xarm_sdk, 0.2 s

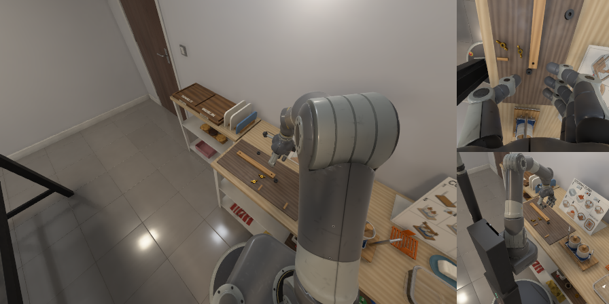R 529 246 174, 0 -1 -100, 100 -9 0, 46, tips 0 -36 176, 30 34 178, 0 33 178, -30 33 178. Base. Camera 3 198 836, 51 34 -79, 55 -83 0
arm.set_servo_cartesian([528.6, 245.7, 173.9, 179.9, 0.7, 84.8])
arm.set_gripper_position(255)
arm.move_thumb(0.0, -35.6, 175.9)
arm.move_index(30.3, 33.7, 178.0)
arm.move_middle(0.0, 33.4, 178.3)
arm.move_ring(-30.3, 33.4, 177.7)
base.move(0.0, 0.0, 0.0)

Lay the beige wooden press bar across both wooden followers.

arm.set_servo_cartesian([535.6, 291.5, 148.7, 179.8, 0.0, 83.8])
arm.set_gripper_position(257)
arm.move_thumb(0.0, -35.4, 175.9)
arm.move_index(30.3, 33.8, 177.9)
arm.move_middle(0.0, 34.0, 178.3)
arm.move_ring(-30.3, 33.5, 177.7)
base.move(0.2, 0.0, 0.0)
